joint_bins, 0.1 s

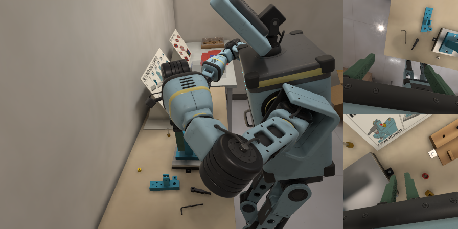R joints 82 77 -95 133 -123 73 -100, 340 -348 98, 22 -7 -97, -31 -95 0, 19. L joints 125 59 -84 124 -64 105 -112, 329 259 383, -2 1 -100, -1 -100 -1, 110. Torso joints 500. Base. Camera 223 896 851, 18 -84 -52, -98 -14 -11

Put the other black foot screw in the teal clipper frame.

127 136 130 119 134 122 116 43 128 128 128 128 128 128 128 255 128 128 128 128
